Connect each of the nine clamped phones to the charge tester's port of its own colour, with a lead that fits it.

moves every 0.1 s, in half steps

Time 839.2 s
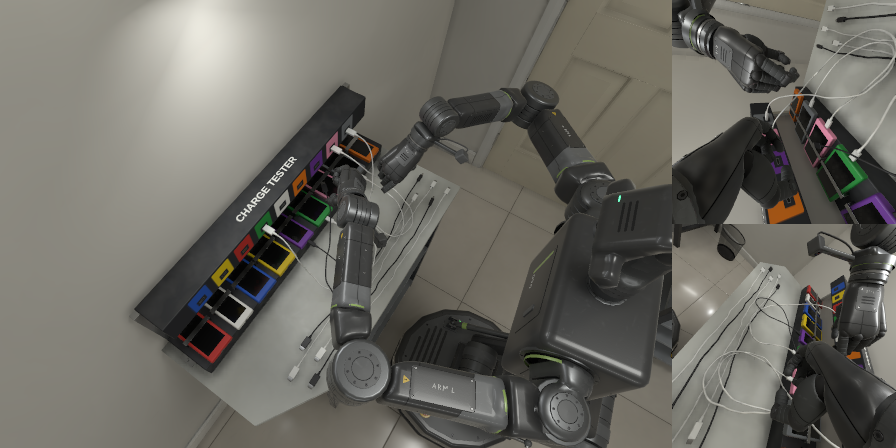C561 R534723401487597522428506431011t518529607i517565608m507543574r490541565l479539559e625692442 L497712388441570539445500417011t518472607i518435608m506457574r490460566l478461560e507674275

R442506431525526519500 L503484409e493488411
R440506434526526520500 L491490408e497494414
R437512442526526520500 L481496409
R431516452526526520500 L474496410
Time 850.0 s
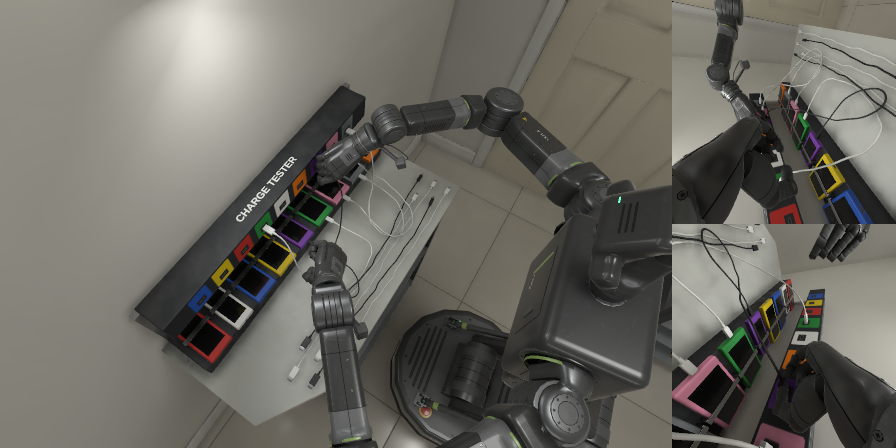C561 R489716408443573537445500417005t517533607i518559607m507545562r490543556l478542551e601690434 L484710340441571539445500417011t518472607i518435608m506457574r490460566l478461560e513677227

Rt499505497i501494497
R504498500t499504498i501495498
R501498502t500504498
R497498504
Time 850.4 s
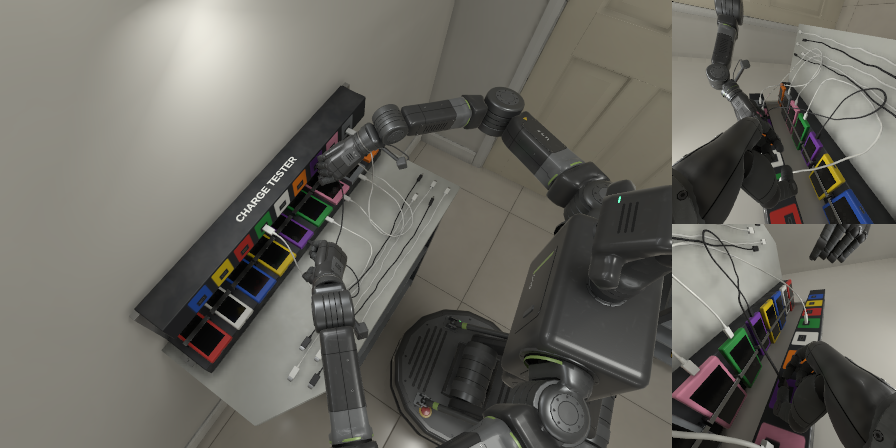C561 R489716408443573537445500417005t516533607i518560608m507545562r490543556l478542551e601690434 L485710340441571539445500417011t518472607i518435608m506457574r490460566l478461560e513677227

hold
R496498505i501494497
R496498505t500506497i501493497
Rt500507496i501492496
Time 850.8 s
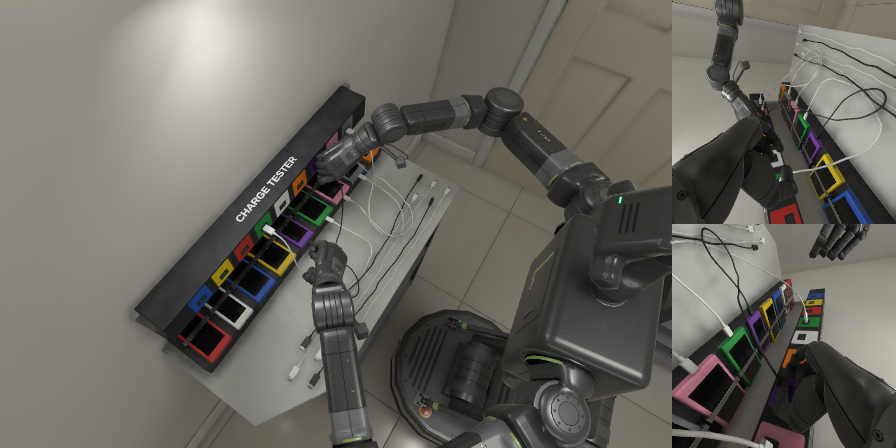C561 R489716409443573538445500417004t517533607i518559607m507545562r490543556l478542551e601690434 L485710340441571539445500417011t518472607i518435608m506457574r490460566l478461560e513677227

Rt500506497i501494497
Rt501505498i501496499
Rt501503500i500498501
Rt500497503i499502504m500498509r500498507l501498507
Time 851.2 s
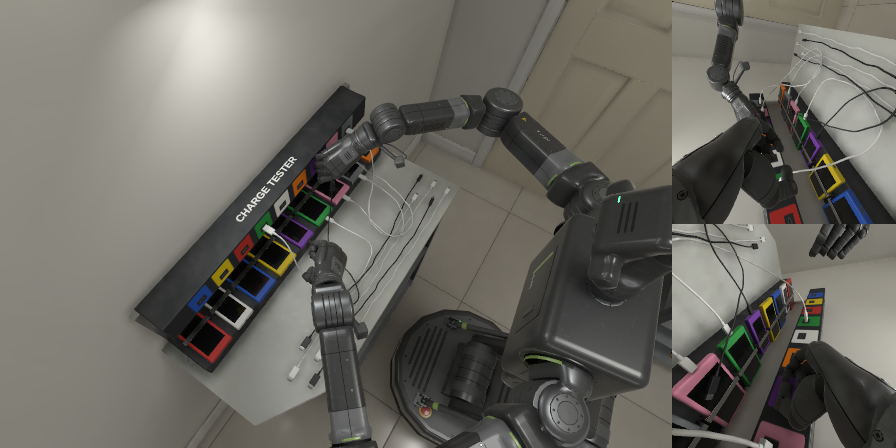C561 R488716409443573537445500417000t518539604i520553605m507545562r490543556l478542551e601690434 L485710340441571539445500417011t518472607i518435608m506457574r490460566l478461560e513677227

Rt500501502i500498502m500498512r500497510l501497509
Rt500498502i500503502l501498508
R508500494500504500500t500493501i499509500
R516504487500510500500t500490501i498513500
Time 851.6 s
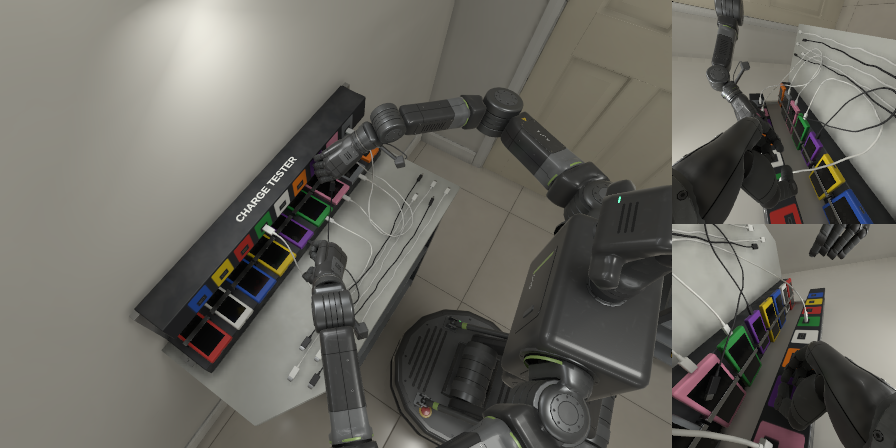C561 R489716409443573538444500417000t518537606i519556608m507543574r490540566l479539559e601690434 L485710340441571539445500417011t518472607i518435608m506457574r490460566l478461560e513677227

R528510477502520499500t500491501
R535516471502530499500t500496500
R536520468503536501500e500498500
R528522472501540502500
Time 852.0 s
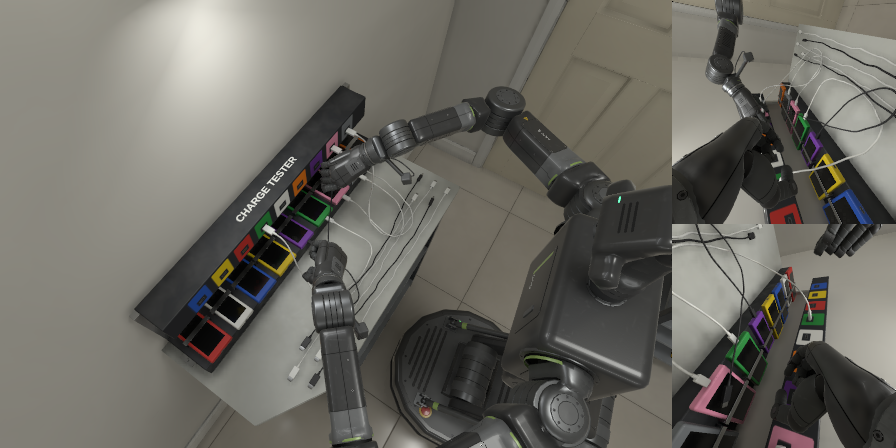C561 R494719404451573548431501427011t517529607i517566608m507543574r490540566l479539560e602690435 L485710340441571539445500417011t518472607i518435608m506457574r490460566l478461560e513677227

R518524478501542502500
R510524484500542500500
R504526489500542500500
R501524493501542502500
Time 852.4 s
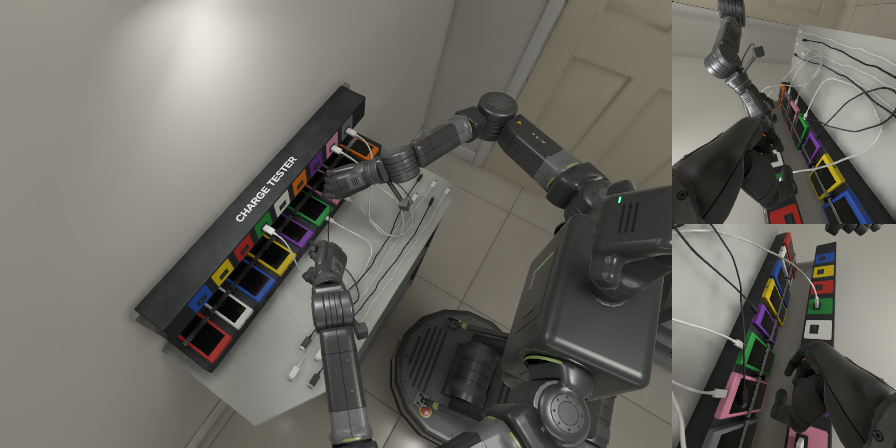C561 R497724402465573559414501448011t517529607i517566608m507543574r490540566l479539560e597693432 L484710340441571539445500417011t518472607i518435608m506457574r490460566l478461560e513677227

R497526495503542501500
R494524496503542501500
R490524498503540501500
R489526501503540501500
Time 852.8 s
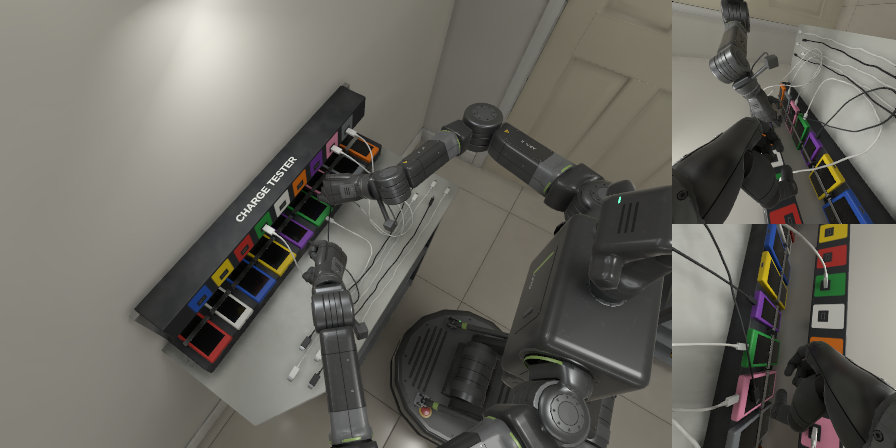C561 R496729401482572567404500473011t517529607i517566608m507543574r490540566l479539560e589696426 L485710340441571539445500417011t518472607i518435608m506457574r490460566l478461560e513677227

R489530505503542501500e455512460
R489530510503542501500e457510459
R490530516501540502500
R492532524500536500500
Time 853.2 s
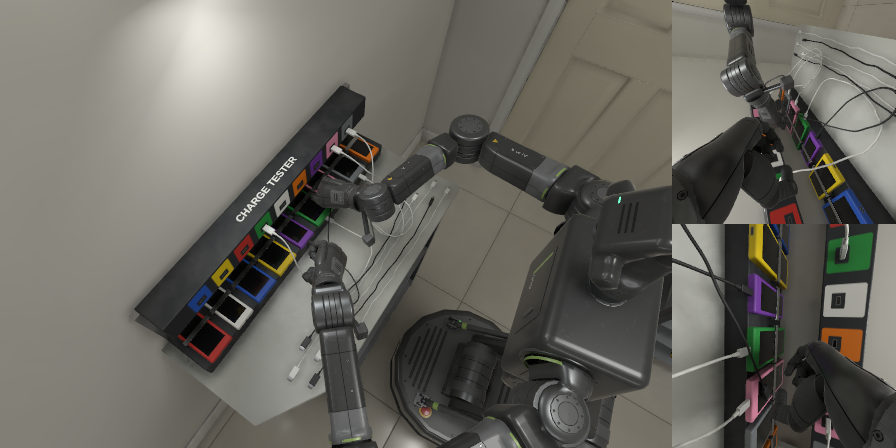C561 R494735403500571571400500500011t517529607i517566608m507543574r490540566l479539560e580698418 L484710340441571539445500417011t518472607i518435608m506457574r490460566l478461560e513677227

R496530531500526500500
R500524536500514500500
R504516529501506502500
hold
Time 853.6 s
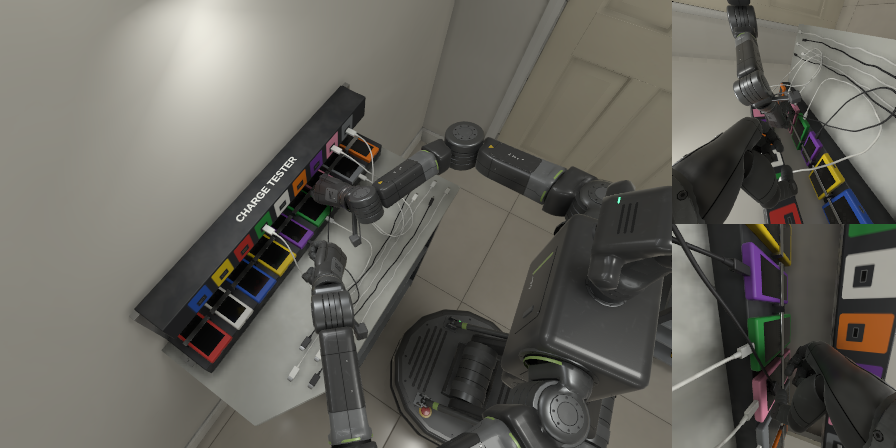C561 R494740409509571570401500513011t517529607i517566608m507543574r490540566l479539560e579701416 L484710340441571539445500417011t518472607i518435608m506457574r490460566l478461560e513677227

hold
hold
R504504507
R505510515
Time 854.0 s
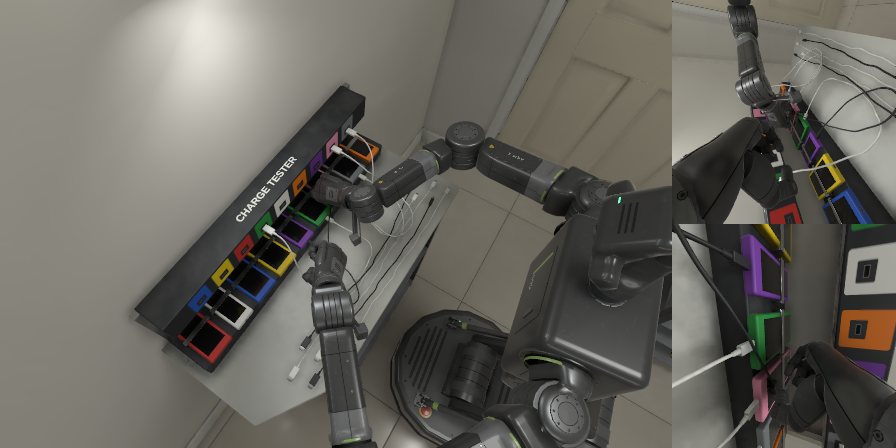C561 R494741410509571570401500513011t517529607i517566608m507543574r490540566l479539560e580701416 L484710340441571539445500417011t518472607i518435608m506457574r490460566l478461560e513677227

R506516521
R505518518
R503518514
R502516508
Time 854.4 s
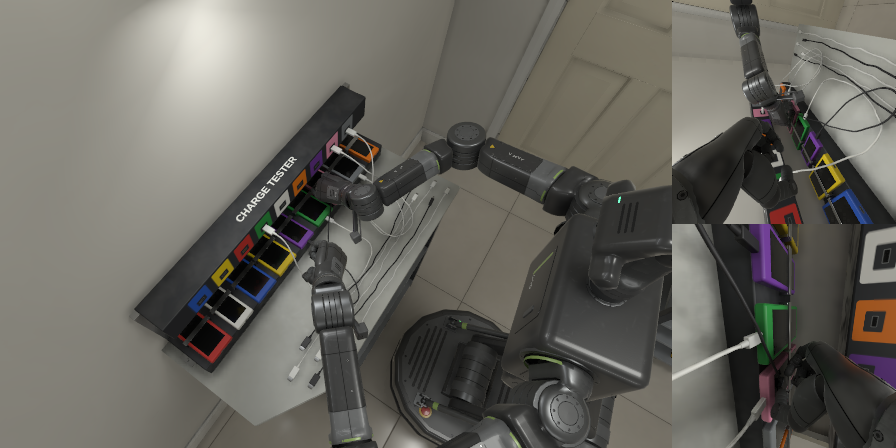C561 R495744413509571570401500513011t517529607i517566608m507543574r490540566l479539560e581703418 L484710340441571539445500417011t518472607i518435608m506457574r490460566l478461560e513677227

R503510505
hold
Rt501499500
R503504501
hold
Rt501504501i501495501
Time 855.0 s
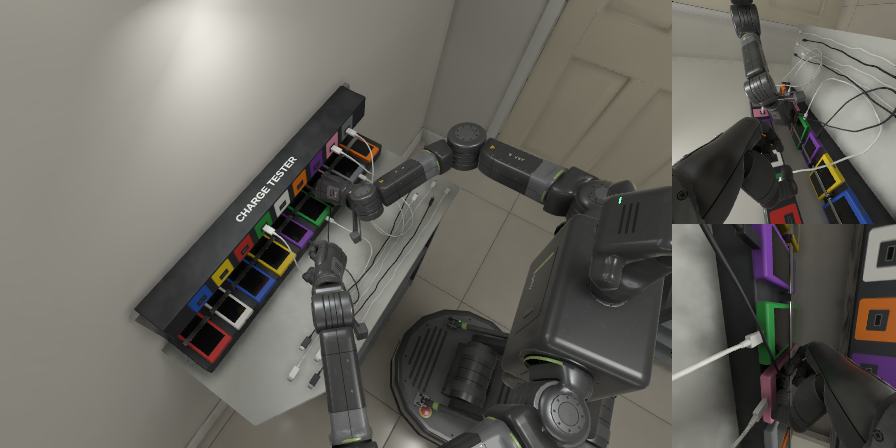C561 R494745413509571570401499513011t517528606i517566607m507543574r490540566l479539560e581704418 L484710340441571539445500417011t518472607i518435608m506457574r490460566l478461560e513677227

hold
hold
R504504500t500503500i500495500
Ri500495500
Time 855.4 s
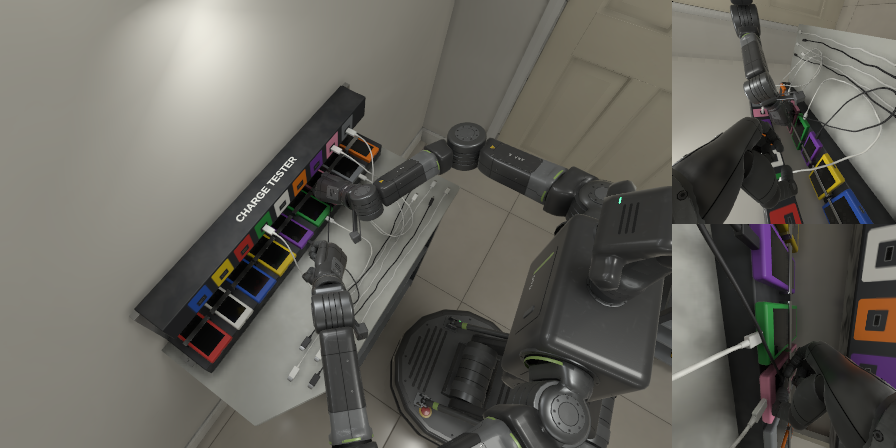C561 R494745413509571570401499513005t517533607i518561608m507543574r490540566l479539560e581704418 L484710340441571539445500417011t518472607i518435608m506457574r490460566l478461560e513677227

Rt500499500i500499500
Rt501500498i501497498m500500499r500500499l500500499
Rt501504497i501494496m500500497r500500497l500500497
Rt501506497i501493496
